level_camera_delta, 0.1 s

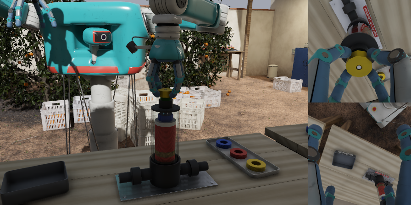R -390 -41 820, 0 100 1, 100 0 -5, 126, tips 0 -73 123, 72 0 123, 0 72 123, -72 0 123. L 29 130 602, -2 100 0, -57 -1 82, 36, tips 0 24 123, 26 0 124, 0 -26 124, -26 0 124. Base. Camera 386, 0 26 97, 100 0 0

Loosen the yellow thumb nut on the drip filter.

R500500500 L500500500500500500481t500486493i479500489m500521489r521500489 B500500500
